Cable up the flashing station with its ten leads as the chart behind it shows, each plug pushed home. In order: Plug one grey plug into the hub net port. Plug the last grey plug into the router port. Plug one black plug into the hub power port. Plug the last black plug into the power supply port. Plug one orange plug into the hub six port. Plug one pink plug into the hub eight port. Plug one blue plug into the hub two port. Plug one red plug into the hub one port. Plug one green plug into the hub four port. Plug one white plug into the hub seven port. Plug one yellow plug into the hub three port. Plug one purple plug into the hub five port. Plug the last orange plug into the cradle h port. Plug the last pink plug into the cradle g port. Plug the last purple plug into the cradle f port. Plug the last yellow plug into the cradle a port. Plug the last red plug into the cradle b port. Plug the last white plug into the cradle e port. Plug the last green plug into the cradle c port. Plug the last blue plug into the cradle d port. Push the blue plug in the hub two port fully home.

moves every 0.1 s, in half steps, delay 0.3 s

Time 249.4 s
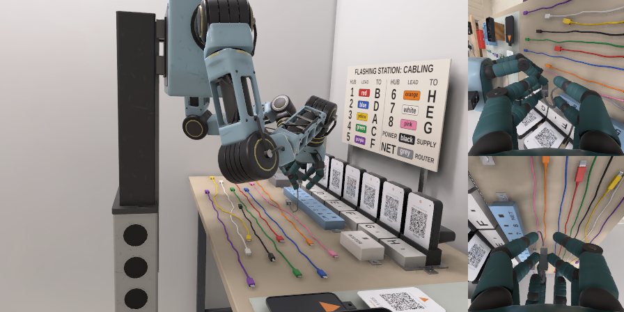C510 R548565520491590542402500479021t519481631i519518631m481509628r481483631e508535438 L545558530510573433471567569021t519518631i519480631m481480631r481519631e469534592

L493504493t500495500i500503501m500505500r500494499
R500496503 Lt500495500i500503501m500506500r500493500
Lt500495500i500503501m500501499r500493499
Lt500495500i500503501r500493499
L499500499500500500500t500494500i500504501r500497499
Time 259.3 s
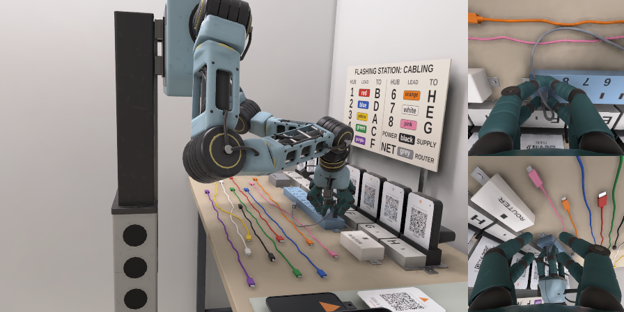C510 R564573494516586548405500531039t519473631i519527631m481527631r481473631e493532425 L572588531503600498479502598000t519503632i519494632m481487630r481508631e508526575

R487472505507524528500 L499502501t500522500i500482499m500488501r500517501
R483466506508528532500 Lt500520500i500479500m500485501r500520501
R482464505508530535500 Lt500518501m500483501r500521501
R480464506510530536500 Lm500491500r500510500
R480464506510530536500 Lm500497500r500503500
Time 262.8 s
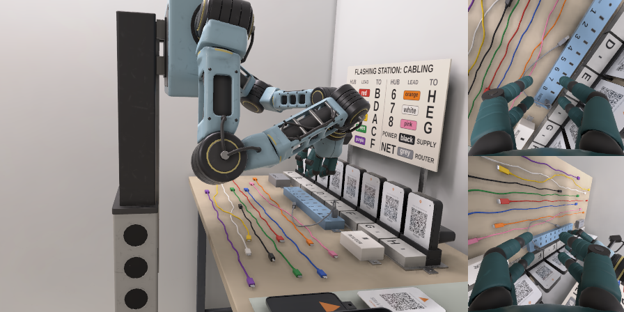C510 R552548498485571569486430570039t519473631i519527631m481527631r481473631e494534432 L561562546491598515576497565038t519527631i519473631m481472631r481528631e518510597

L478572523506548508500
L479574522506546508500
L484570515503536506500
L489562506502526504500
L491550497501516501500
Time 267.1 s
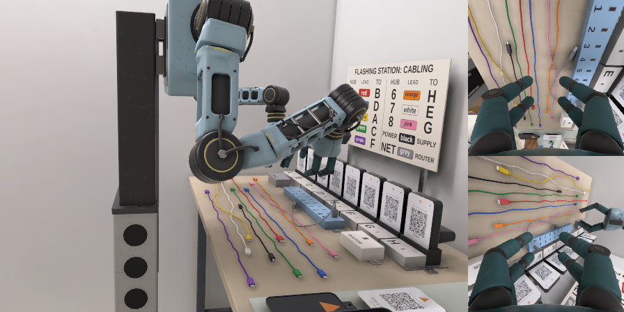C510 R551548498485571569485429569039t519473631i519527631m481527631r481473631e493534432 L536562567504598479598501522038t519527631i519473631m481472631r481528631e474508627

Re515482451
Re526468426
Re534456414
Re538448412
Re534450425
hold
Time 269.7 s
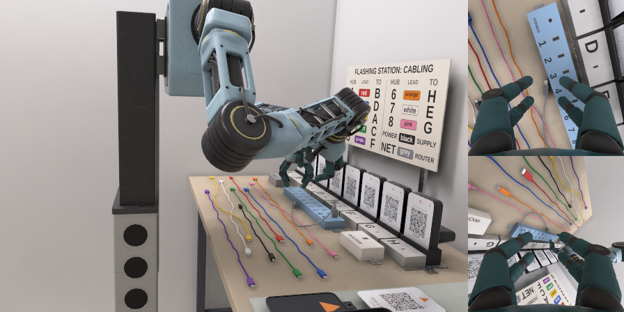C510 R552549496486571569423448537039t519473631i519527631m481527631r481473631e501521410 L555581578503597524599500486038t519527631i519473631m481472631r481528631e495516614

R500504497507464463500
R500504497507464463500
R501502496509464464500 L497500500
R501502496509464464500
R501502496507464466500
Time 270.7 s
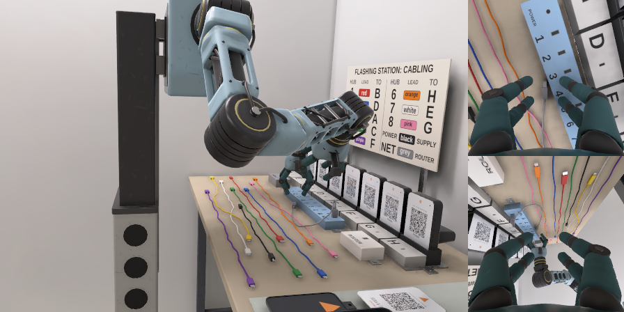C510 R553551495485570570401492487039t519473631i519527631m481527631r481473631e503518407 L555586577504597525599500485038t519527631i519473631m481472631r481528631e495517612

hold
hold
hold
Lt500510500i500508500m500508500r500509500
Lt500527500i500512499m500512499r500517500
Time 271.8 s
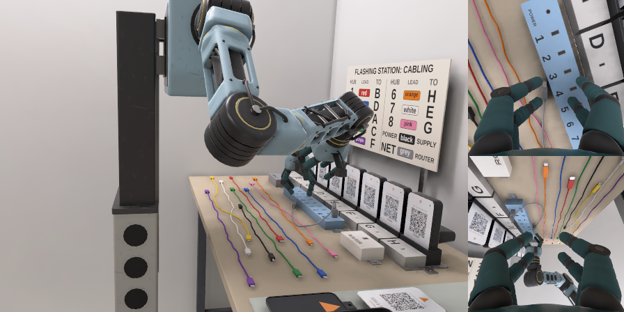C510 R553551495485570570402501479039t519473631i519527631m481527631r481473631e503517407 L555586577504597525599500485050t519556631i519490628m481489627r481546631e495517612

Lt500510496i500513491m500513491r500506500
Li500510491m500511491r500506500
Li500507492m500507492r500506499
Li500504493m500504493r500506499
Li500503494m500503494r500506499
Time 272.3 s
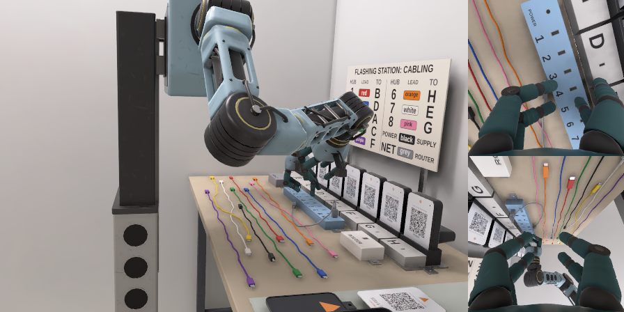C510 R553551495485570570402500479039t519473631i519527631m481527631r481473631e503517407 L555586577504597525599500485052t519578625i519509616m481509616r481557631e495517612

Li500502495m500502495
L491500497497500500500r500505499
L480498495490500502500r500505499
L462496491480500503500r500505499
L442494489468500505500r500505499
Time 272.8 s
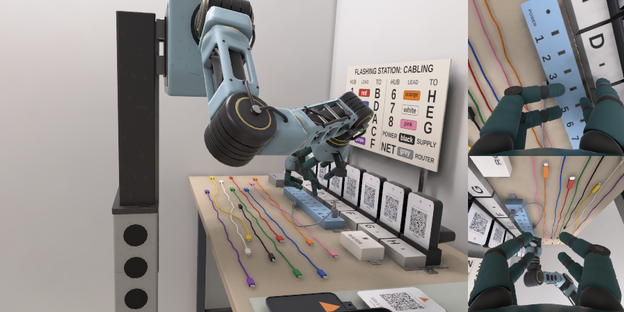C510 R553551495485570570402500479039t519473631i519527631m481527631r481473631e503517407 L555586577504597525599500485048t519580625i519515607m481515607r481565630e495517612

L427494484459500506500r500505499
L417494483454500509500r500505498
L419496481454500509500e425474545
L427500484458500507500
L443510488468498505500
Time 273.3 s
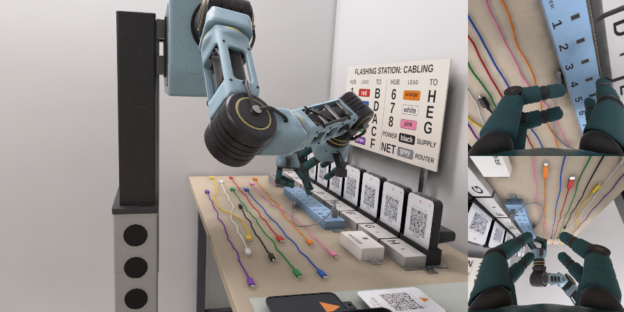C510 R553551495485570570402500479039t519473631i519527631m481527631r481473631e503517407 L546585575502600508599499485048t519580625i519516606m481516606r481573628e488516617

L463524493477498504500
L481534496
L493538499
L499536499
L500530500
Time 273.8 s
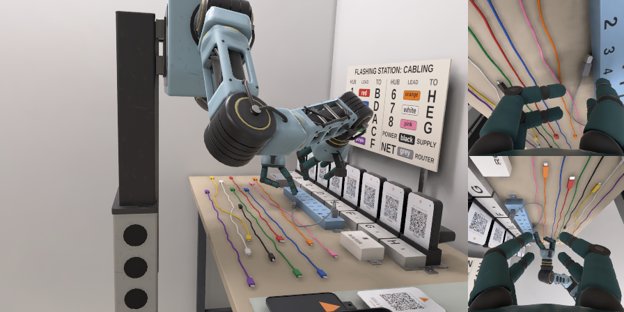C510 R553551495485570570402500479039t519473631i519527631m481527631r481473631e503518407 L534587572498599484599500485047t519580625i519516606m481516606r481575627e476511624

L500526500
L500520500
L494514500
L492508500
L483504501
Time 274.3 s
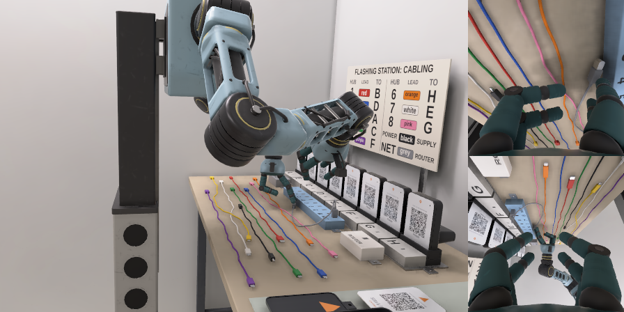C510 R553551495485570570402500479039t519473631i519527631m481527631r481473631e503518407 L533594572497598483599500485048t519580625i519516606m481516606r481575627e476513623

L476502502
L469502501
L466502501
L468500502t500498500
L469496501t500499500
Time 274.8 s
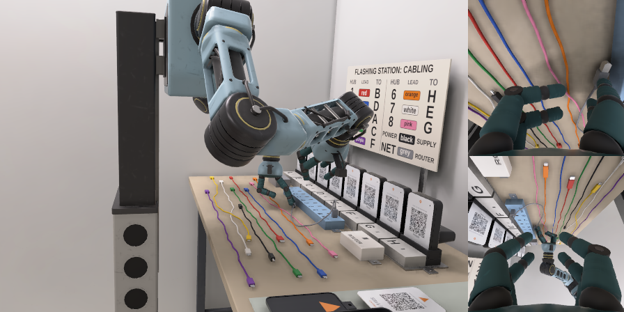C510 R553551495485570570402500479039t519473631i519527631m481527631r481473631e503518407 L531595572498599483599500485049t519581624i519516606m481516606r481575627e475513623

L475490501
L480484501t500501500
L487480499
L493480499
L497484500
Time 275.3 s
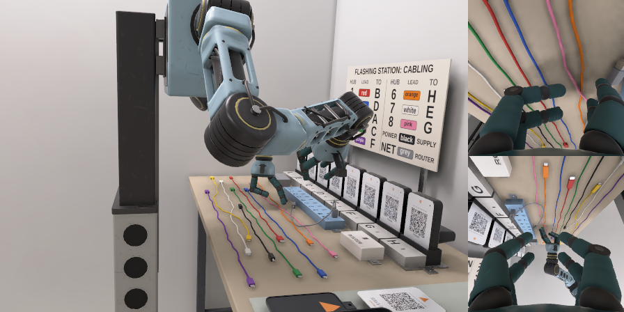C510 R553551495485570570402500479039t519473631i519527631m481527631r481473631e503518407 L525595572498599483599500485047t519579624i519516606m481516606r481575627e471511625

hold
hold
hold
hold
L499490499t500476506i500457525m500457525r500479504
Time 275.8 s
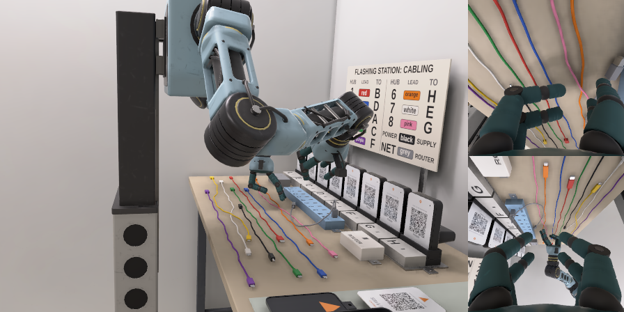C510 R553551495485570570402500479039t519473631i519527631m481527631r481473631e503518407 L524592572498599483599500485048t519580624i519516606m481516606r481575627e470509626

L499480499500502500500t500474506
L503468500503502500500t500479505r500481503
L510462504508502500500t500485501r500486501
L524464506518500498500t500486501m500492502r500487501
L540474510530500495500t500488500r500487500
L551482512538500494500t500488500r500488500
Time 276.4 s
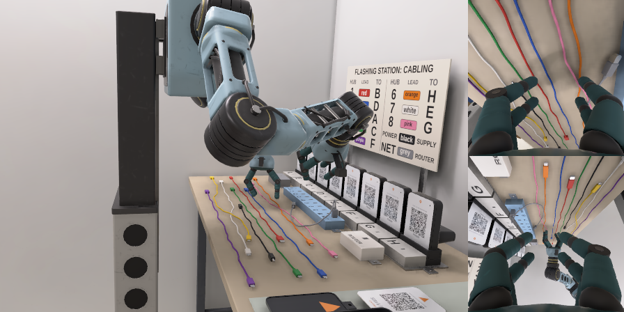C510 R553551495485570570402500479039t519473631i519527631m481527631r481473631e503518407 L525589572497599484599500485061t519555631i519477630m481477630r481556631e470508627

L561488514545500493500t500489500r500489500
L564490513548500493500t500488500r500488500
L566492515548500493500t500490500r500488500
L560496512545500493500t500495500r500495500
L551500510539500493500t500497500r500495500
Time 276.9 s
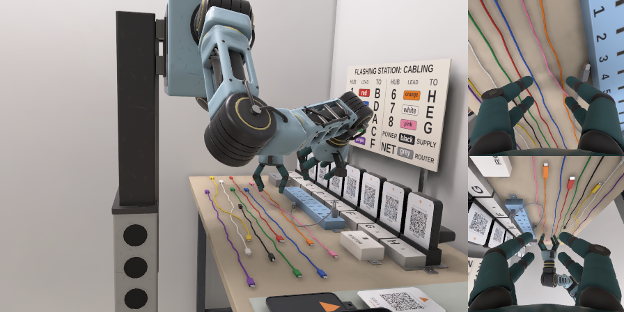C510 R553551495485570570402500479039t519473631i519527631m481527631r481473631e503518407 L534584575500600505599500485046t519536631i519473631m481473631r481538631e477512624

L536506506528500493500t500497499i500504499m500504499r500496499
L521512501518502495500t500494498i500509498m500509498r500491498
L507512498t500499500i500499500m500499500r500498500
L501508499t500501501m500497501
Lm500495501
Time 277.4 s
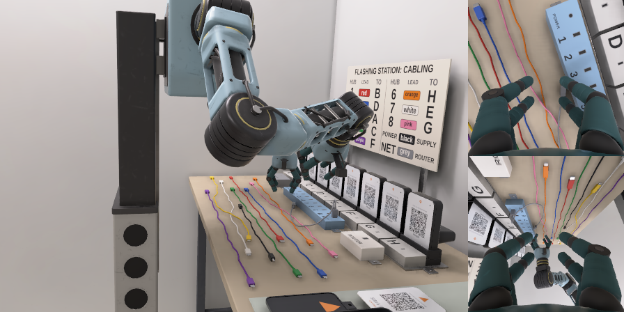C510 R553551494485570570402500479039t519473631i519527631m481527631r481473631e503518407 L544584578504595531599500485036t519527631i519474630m481474631r481528631e489518615

Li500497501
hold
hold
Lt500519499i500507501m500508501r500516500
Lt500526501i500516496m500516496r500517501
Lt500526499i500516496m500516496r500517500
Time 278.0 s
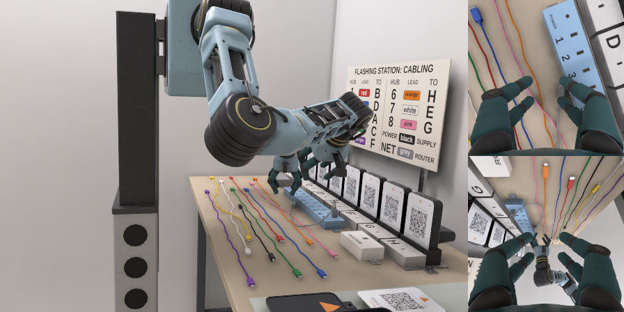C510 R553551495485570570402500479039t519473631i519527631m481527631r481473631e503518407 L545585578505594534599500484038t519527631i519472631m481473631r481527631e490519613

Lt500522498i500516495m500516495r500516499
Lt500519496i500515494m500515494r500513499
Lt500516496i500515493m500515493r500511499
Lt500513496i500514492m500514492r500508499
Lt500511496i500514491m500513491r500507499
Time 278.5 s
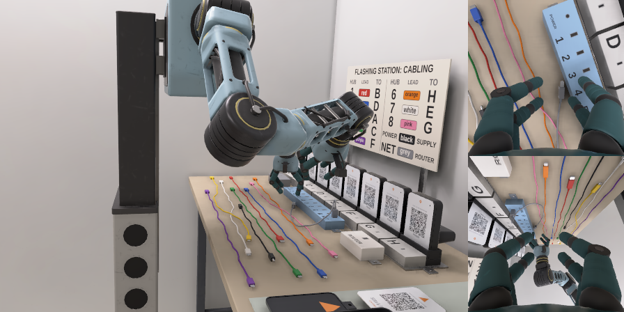C510 R553551495485570570402500479039t519473631i519527631m481527631r481473631e503518407 L545585578505594534599500484053t519559631i519490627m481490627r481547631e490519613

Lt500509497i500513491m500512491r500506500
Lt500505498i500510492m500509492r500505500
Li500506493m500506493r500505500
Li500504494m500504494r500506499
Li500502495m500503494r500506499
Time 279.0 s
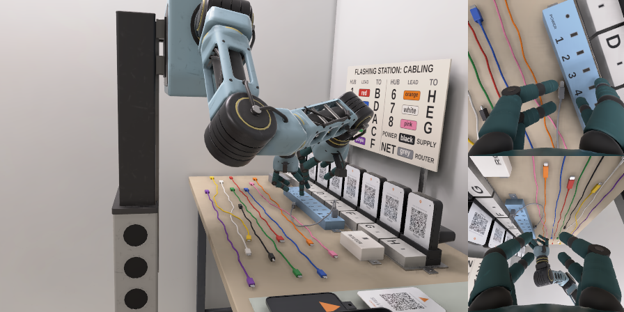C510 R553551495485570570402500479039t519473631i519527631m481527631r481473631e503518407 L545585578505594534599500484053t519579625i519510616m481510616r481559631e490519613

Li500502495m500502495r500506499
L496500499496500502500r500506499
L490498496490500502500r500506498
L481498494479500502500r500506498
L470496491468502505500r500505498
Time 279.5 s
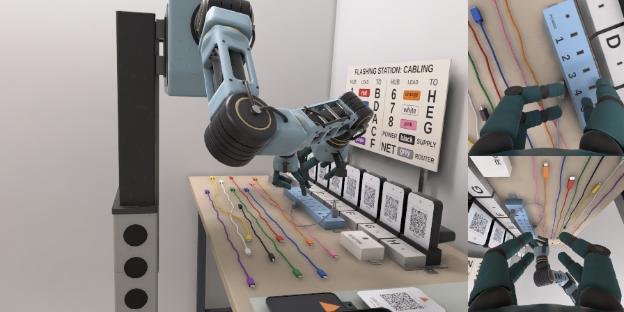C510 R553551495485570570402500479039t519473631i519527631m481527631r481473631e503518407 L545585578505594534599500484048t519580624i519515608m481515607r481568630e490519613

L463496490458502507500
L459494489451504509500
L457496487448502509500
L458496486448502509500
L464504488456502509500
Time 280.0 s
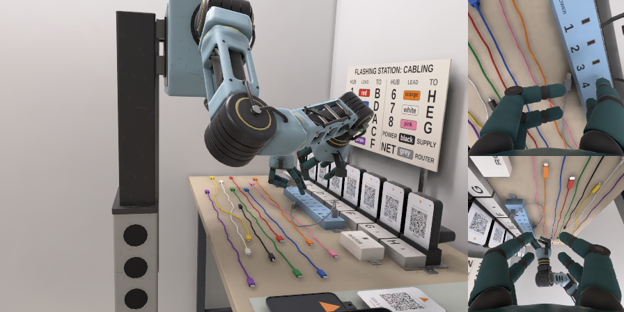C510 R553551495485570570402500479039t519473631i519527631m481527631r481473631e503518407 L541585576503599516599500483047t519580624i519516606m481516606r481575627e486516617

L473514491468502505500
L483526495479500502500e479502502
L491534497487500502500
L497538497494500500500
L499536499
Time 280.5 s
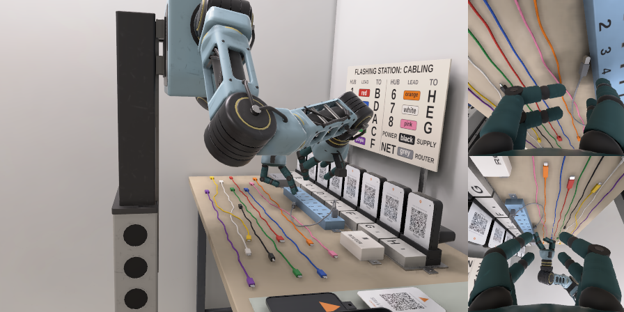C510 R553551495485570570402500479039t519473631i519527631m481527631r481473631e503518407 L534586573497599487598500481047t519580624i519516606m481516606r481575627e477511624

L500532500
L500526500
L500520500
L500512500
L499508501
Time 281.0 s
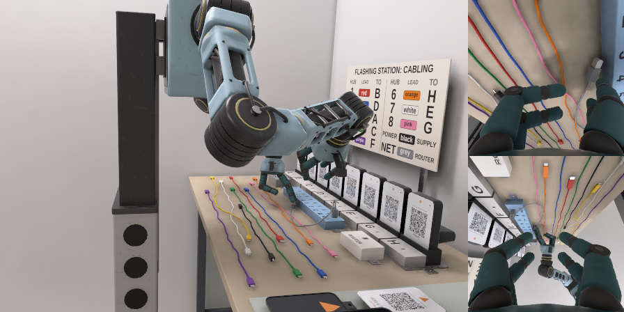C510 R553551495485570570402500479039t519473631i519527631m481527631r481473631e503518407 L533593573496598483598500481047t519580624i519516606m481516606r481575627e476513623

hold
L497502500
hold
hold
L499498499t501499501
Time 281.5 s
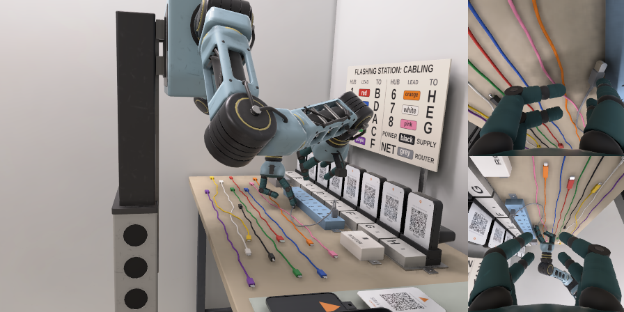C510 R553551495485570570402501479039t519473631i519527631m481527631r481473631e503518407 L533596573497599483598500481048t518580624i519516606m481516606r481575627e476514622

L499496499t501498501
L500494497
L501494496t500498501
L501496493
L504496490t499500500
L504498487t499501500
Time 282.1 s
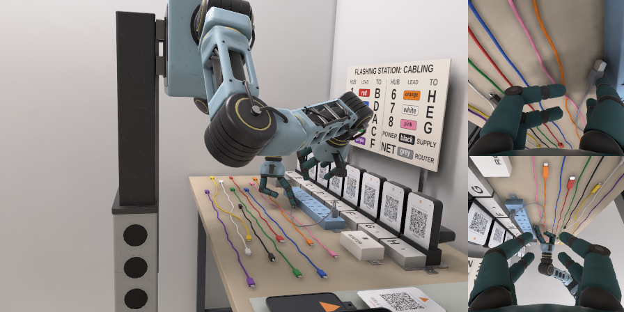C510 R553551495485570570402500479039t519473631i519527631m481527631r481473631e503518407 L534595572497599483598500481047t519579625i519516606m481516606r481575627e476514622

L505500489t500502499
L503502491
L501504496
L498506496
L497506497
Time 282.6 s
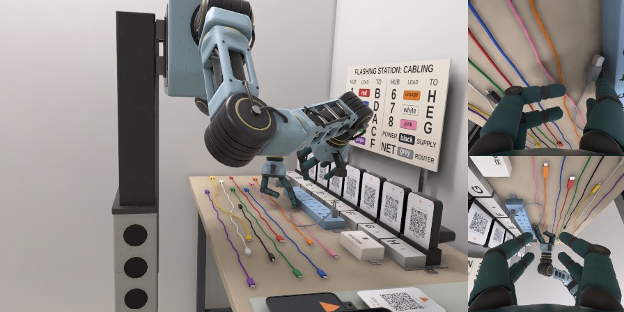C510 R553551495485570570402500479039t519473631i519527631m481527631r481473631e503518407 L534595570497598483598500481047t519580625i519516606m481516606r481575627e477515621

L496504499
L493504499t500499500
L490504499
L486504498t499498501
L483504498t499497502
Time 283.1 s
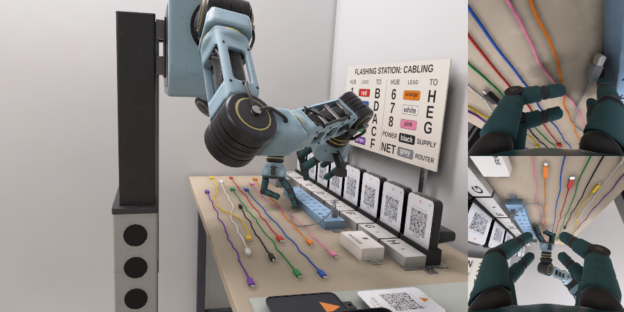C510 R553551495485570570402500479039t519473631i519527631m481527631r481473631e503518407 L534596570497598483598500481048t519581624i519516606m481516606r481575627e477516620

L479502496
L474500495t500500501
L470500494t500501500
L469500493t501501499
L469500493
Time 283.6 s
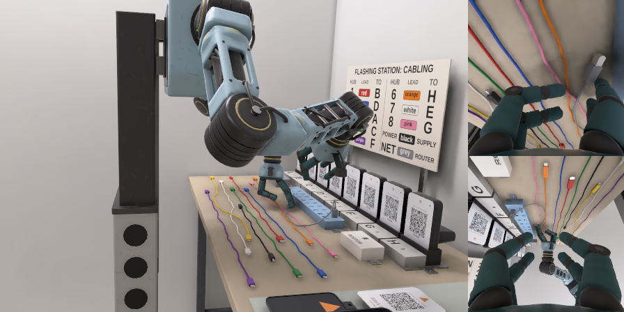C510 R553551495485570570402500479039t519473631i519527631m481527631r481473631e503518407 L532597569497599483598500481046t518578625i519516606m481516606r481575627e476515621

L469500493
L470498494t500501500
L474500495
L480500495
hold
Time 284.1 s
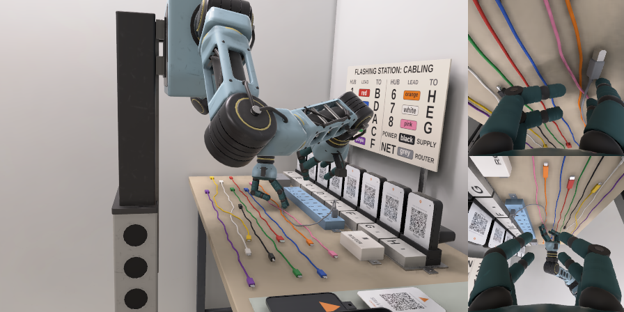C510 R553551495485570570402500479039t519473631i519527631m481527631r481473631e503518407 L526597568497599483598500481047t519579624i519516606m481516606r481575627e473514622

hold
hold
hold
hold
L497494500t500476507i500457525m500457525r500479504
L497488500t500474507
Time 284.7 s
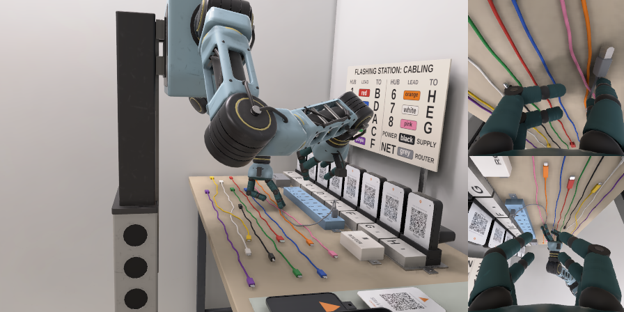C510 R553551495485570570402500479039t519473631i519527631m481527631r481473631e503518407 L523597567497599483598500481048t519580625i519516606m481516606r481575627e471514623

L497478500
L499468501t500487501r500487501
L501458501t500489499r500488500
L506452503504500498500t500489499r500488500
L517456508514498500500t500489500r500489500
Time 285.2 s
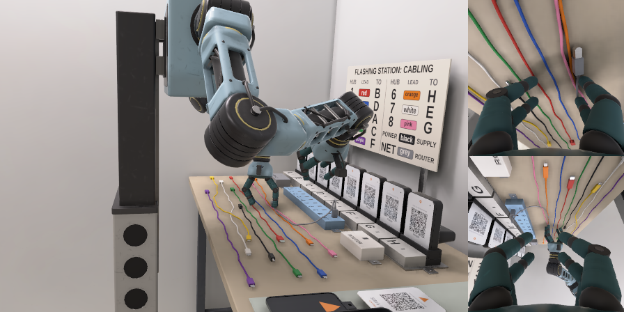C510 R553551495485570570402500479039t519473631i519527631m481527631r481473631e503518407 L523595567497599483598500481062t519556631i519477630m481477630r481556631e471513623

L532462513524496498500t500487500i500499500r500488500
L549472521535494495500t500487500r500488500
L559480525544494494500t500488500r500488500
L566486529548492493500t500498499i500504499m500504499r500496499
L569488529551492493500t500490498i500518495m500517495r500483496
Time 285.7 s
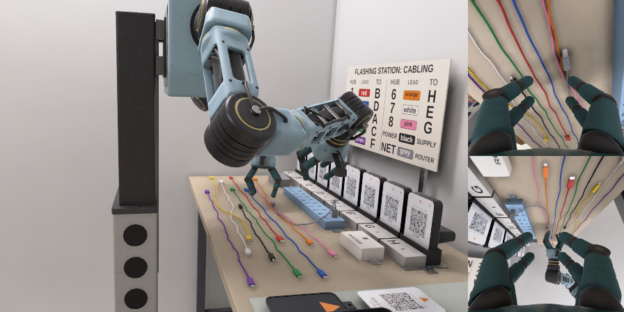C510 R553551495485570570402501479039t519473631i519527631m481527631r481473631e503518407 L526586569498600491598500482048t519538631i519473631m481473631r481539631e472511625

L565492528548492493500t500497499i500504499m500504499r500495499
L557496524542494493500t500488498i500513496m500513496r500483496
L542504514532496495500t500501501i500490502m500490502r500503501
L526510508521498495500
L511512502t500505502
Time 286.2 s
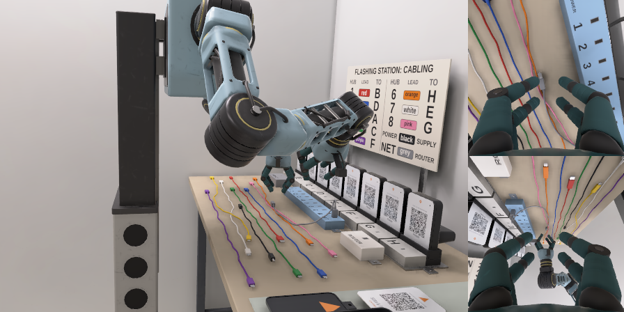C510 R553551495485570570402500479039t519473631i519527631m481527631r481473631e503518407 L539584576502597522599501488028t519526630i519482629m481482629r481524629e484517618

L503510500504500498500r500504501
Lr500502501
hold
L499500499
hold
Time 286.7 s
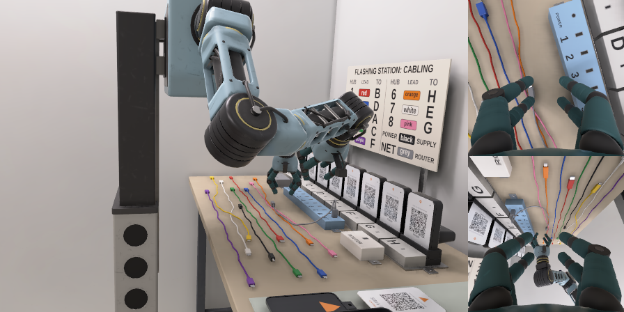C510 R553551494485570570402501479039t519473631i519527631m481527631r481473631e503518406 L544586577503594534599500489037t519527631i519474631m481473631r481527630e490520613

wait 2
L492500503500496500500t500490500i500510500m500510500r500489500
L486502506500492500500t500492498i500510498m500510498r500489498
L476506511500486500500t500496500i500503500m500503500r500496500
L468510514501482499500t500496500i500504500m500504500r500496500
L462512517501478499500t500495499i500508498m500508498r500492498
L462514517501478499500t500483493i500525490m500525490r500475489
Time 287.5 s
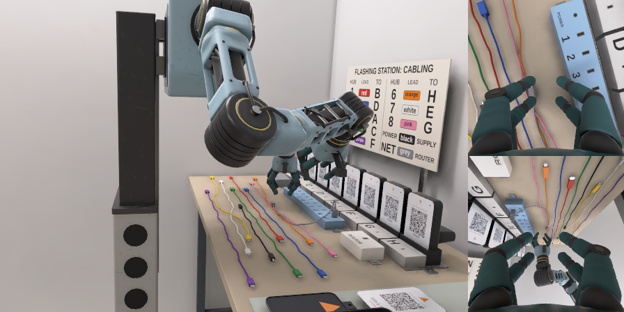C510 R553551495485570570402500479039t519473631i519527631m481527631r481473631e503518406 L543586577503594534600500491026t519521631i519479631m481479631r481521631e489520612

L468516514500482500500t500497499i500503499m500503499r500496499
L476522511500486500500t500491497i500512495m500512495r500487495
L485526508t500508504i500488505m500490505r500511505
L493528504
L496526502
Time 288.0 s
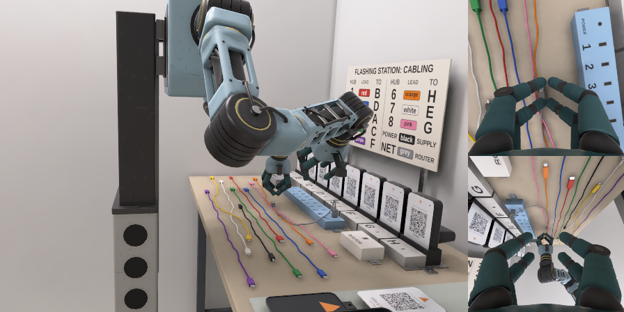C510 R553551495485570570402500479039t519473631i519527631m481527631r481473631e503518406 L537588580499594534600500504000t519509627i519495626m481493626r481506626e485520614

L497522500
L497518500i500498501
L497512500
hold
hold
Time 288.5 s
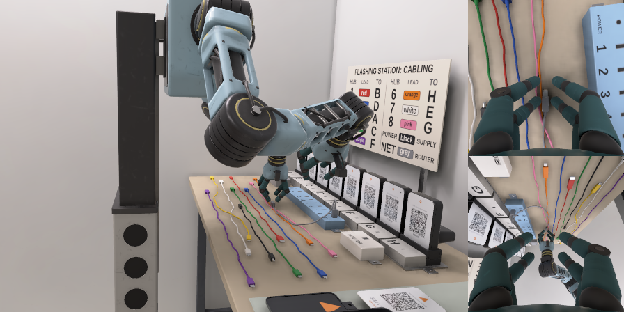C510 R553551495485570570402500479039t519473631i519527631m481527631r481473631e503518407 L535594581498594534600500508017t519517631i519484631m481484631r481516631e484521613

hold
L500500500m500508500r500493500
Lm500516494r500484494
hold
Lm500515493r500485493
Lm500515493r500485493
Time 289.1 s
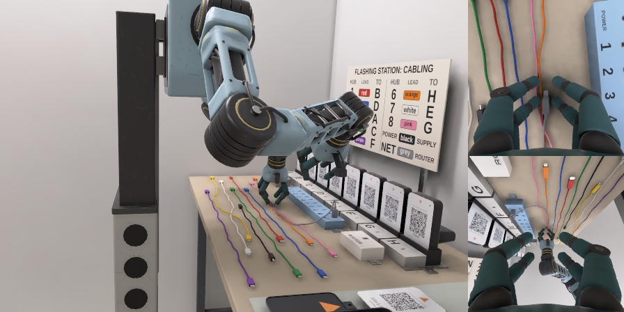C510 R553551495485570570402500479039t519473631i519527631m481527631r481473631e503518407 L535595581498594534600500508018t519517631i519483631m481485631r481516631e484521613

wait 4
Rt500497500i500503500m500503500r500497500 L497494500
L499486499
L500472494
L501458487496500499500e497498503
L505444466489498498500
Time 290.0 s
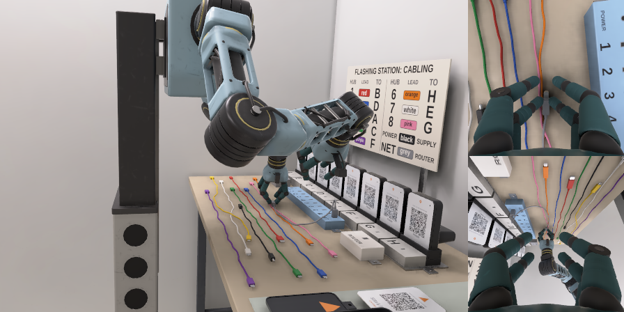C510 R553551495485570570402500479041t519471631i519528631m481528631r481472631e503518407 L535595581498594534600500508018t519517631i519483631m481489630r481512630e484521613

L509436443480496498500
L514430423474496498500
L518428410470494497500
L517434406464494494500
L517440406462494494500
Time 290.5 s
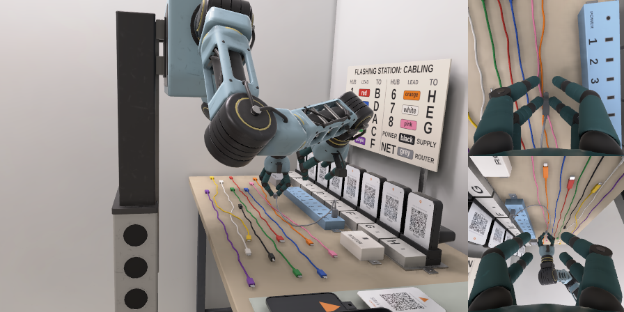C510 R553551495485570570402500479044t519470631i519530631m481530631r481470631e503518407 L537586575498596528600499509018t519517631i519483631m481489630r481512630e484521613

L515450410456492494500
R497500503 L516458413452492493500
R495502514 L516464413449492493500
R491506533 L516466413450492492500
R486510556499500501500e511528535 L517466415450492492500e484518479
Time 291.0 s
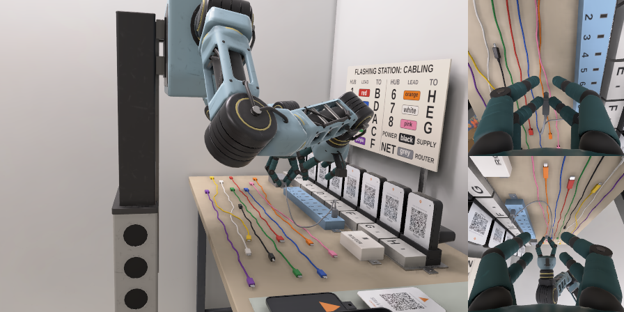C510 R553551494485570570402500479044t519470631i519530631m481530631r481470631e503518407 L540573556501600503599499513018t519517631i519483631m481489630r481512630e487523610

R483514571e514536546 L514468417450492492500
R483516571 L512474432457494493500
R485514560 L508480447467494494500
R487510543 L505488469479496496500
R491506527
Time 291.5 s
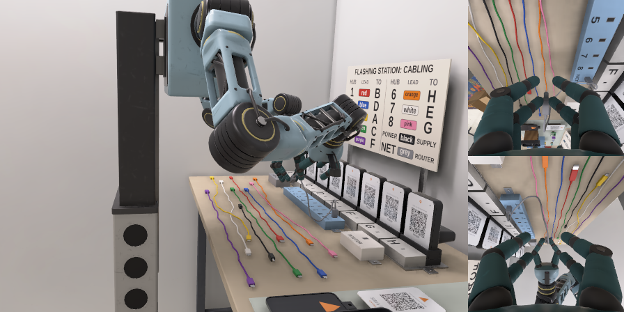C510 R551553503485571569402500479044t519470631i519530631m481530631r481470631e505521411 L544567538506595469598500519018t519517631i519483631m481489630r481512630e485526606

hold
R496500507
hold
hold
hold
